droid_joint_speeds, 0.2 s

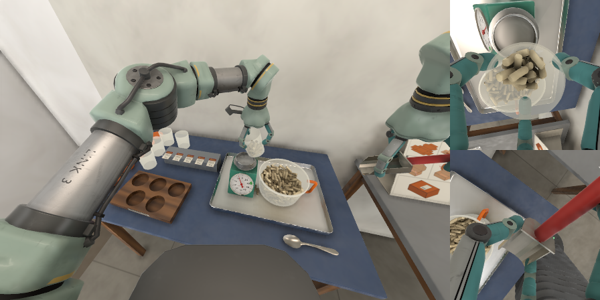R joints 148 63 -127 115 -129 135 -1, 385 -433 1113, 5 -32 -95, -99 12 -10, 88, tips 0 -11 147, 67 41 145, -54 42 145. L joints 110 -8 -104 57 -100 97 46, 575 -107 1028, 14 -4 -99, 96 23 13, 72, tips 0 44 146, 37 -22 146, -39 -22 146. Torso joints 325. Base. Head 0 40. Camera 111 -3 1369, 76 0 -65, 0 -100 0

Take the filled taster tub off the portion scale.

[0.00, 0.00, 0.00, 0.00, 0.00, 0.00, 0.00, 0.48, 0.000, 0.000, 0.000, 0.000, 0.000, 0.000, 0.000, 0.000, 0.000, -0.08, 0.05, 0.13, -0.06, 0.05, -0.02, 0.94, 0.60, 0.000, 0.000, 0.000, 0.000, 0.000, 0.000, 0.000, 0.000, 0.000, 0.000, 0.000, 0.000, 0.00, 0.00, 0.00]
